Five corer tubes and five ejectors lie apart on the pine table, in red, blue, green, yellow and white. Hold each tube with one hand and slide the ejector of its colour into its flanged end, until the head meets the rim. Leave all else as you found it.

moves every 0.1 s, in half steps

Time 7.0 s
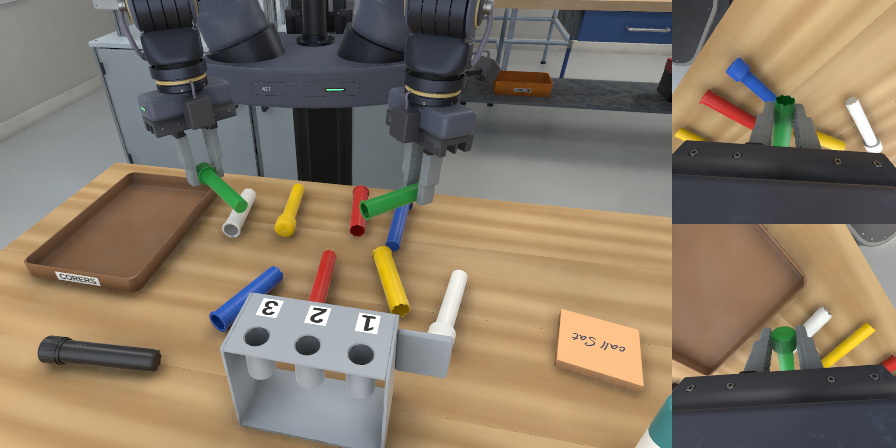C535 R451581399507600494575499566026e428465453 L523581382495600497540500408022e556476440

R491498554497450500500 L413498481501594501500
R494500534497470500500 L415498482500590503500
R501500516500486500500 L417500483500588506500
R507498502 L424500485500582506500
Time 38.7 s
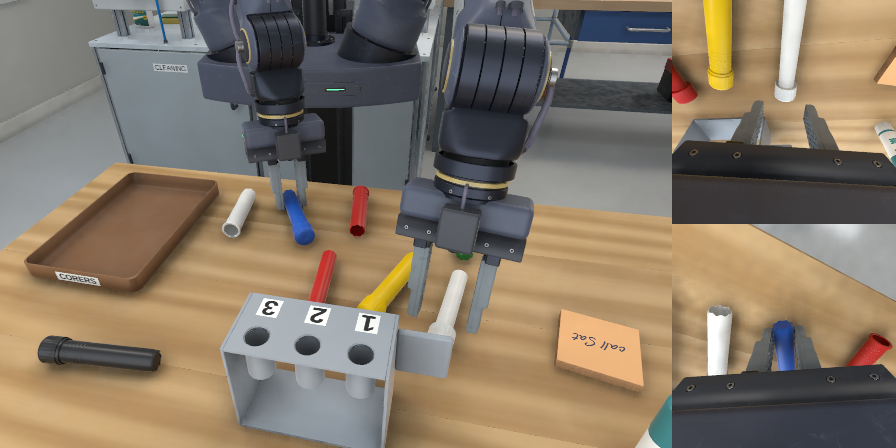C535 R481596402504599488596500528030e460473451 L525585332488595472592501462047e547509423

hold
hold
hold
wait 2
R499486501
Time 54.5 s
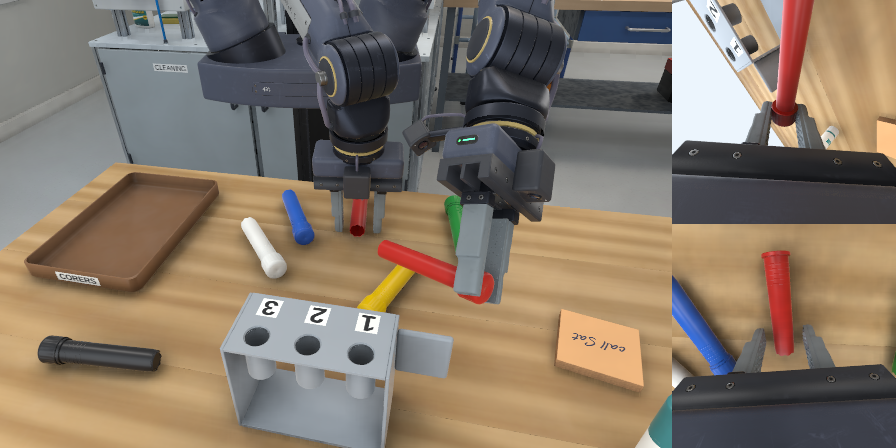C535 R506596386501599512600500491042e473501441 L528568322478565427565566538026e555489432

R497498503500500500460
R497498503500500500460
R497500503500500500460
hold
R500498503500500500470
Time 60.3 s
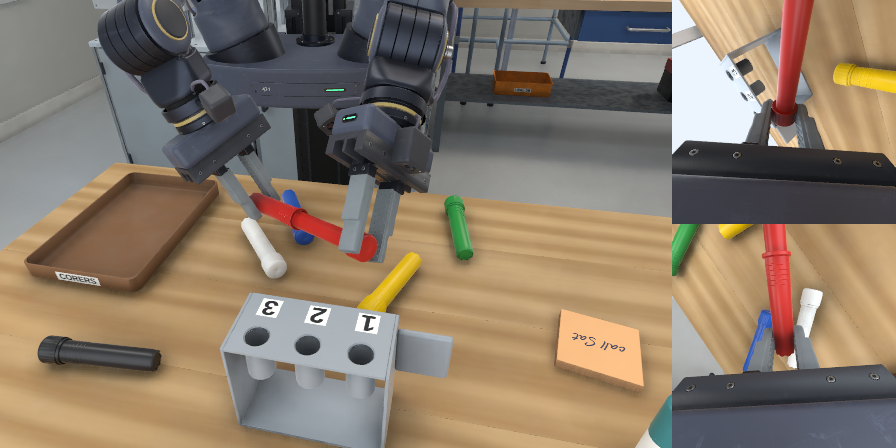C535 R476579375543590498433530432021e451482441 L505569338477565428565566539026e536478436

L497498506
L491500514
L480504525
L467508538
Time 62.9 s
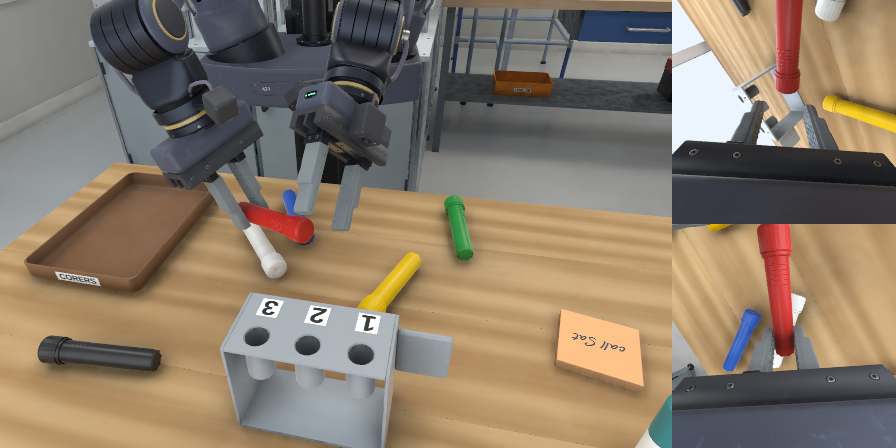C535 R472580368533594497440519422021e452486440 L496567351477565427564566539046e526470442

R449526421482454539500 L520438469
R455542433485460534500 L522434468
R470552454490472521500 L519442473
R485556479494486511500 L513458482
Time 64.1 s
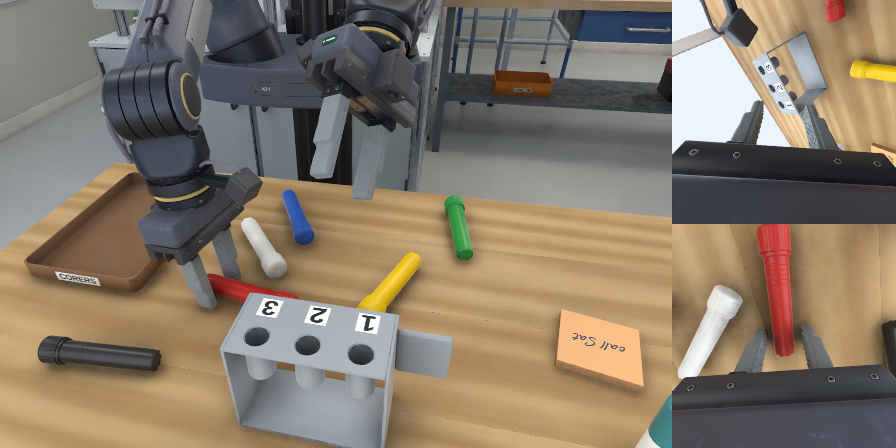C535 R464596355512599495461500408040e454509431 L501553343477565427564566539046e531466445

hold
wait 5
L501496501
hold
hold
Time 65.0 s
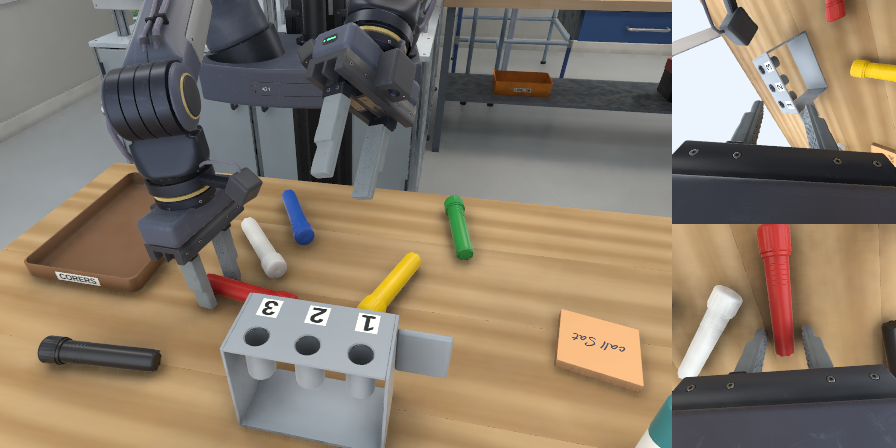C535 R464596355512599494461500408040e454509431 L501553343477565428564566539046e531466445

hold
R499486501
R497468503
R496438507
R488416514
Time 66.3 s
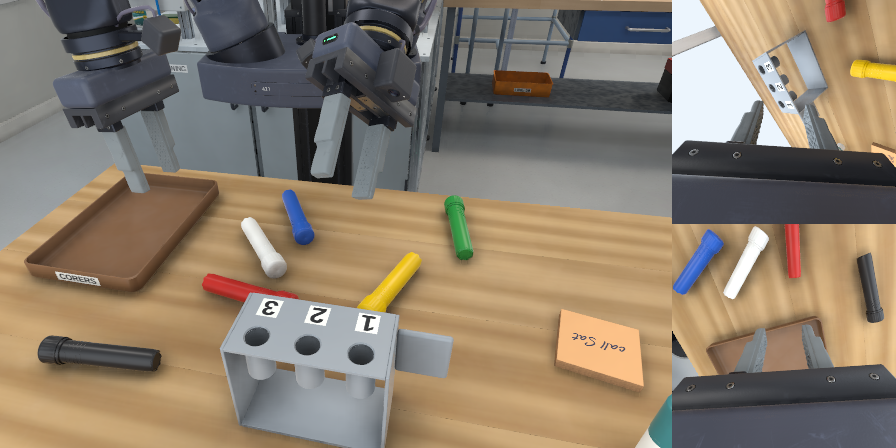C535 R447564368513599494461500408040e449477444 L501553343477565428564566539046e531466445

hold
hold
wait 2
R501500501
hold
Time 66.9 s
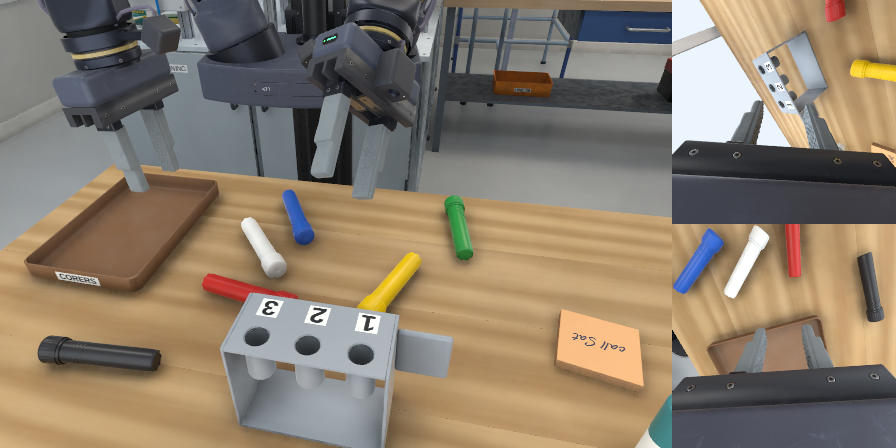C535 R447565368512599495461500408040e449477444 L501553343477565428564566539046e531466445

hold
hold
hold
hold
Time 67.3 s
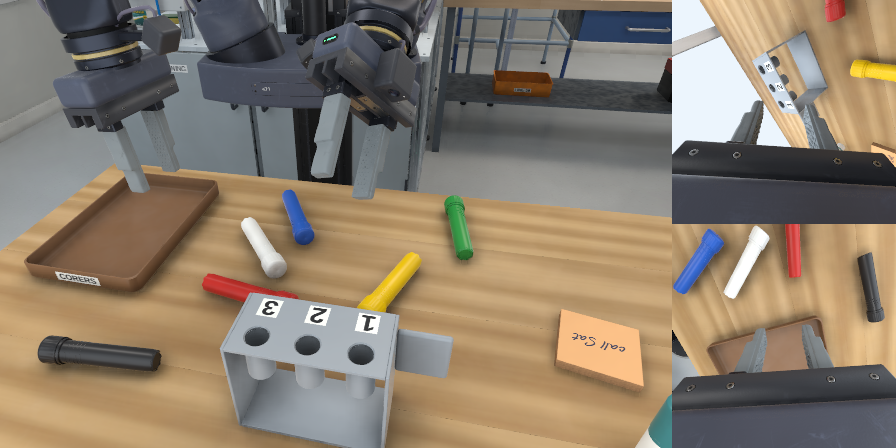C535 R447565368512599495461500408040e449477444 L501553343477565427564566539046e531466445

hold
hold
hold
hold
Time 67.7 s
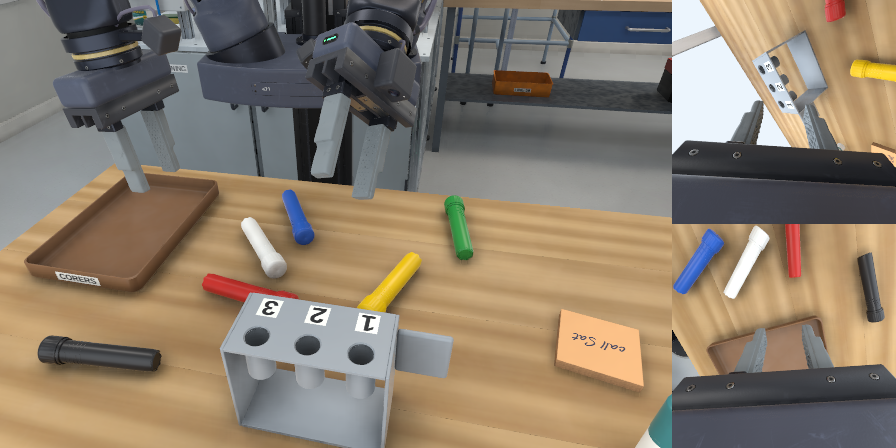C535 R447565368512599494461500408040e449477444 L501553343477565427564566539046e531466445

done
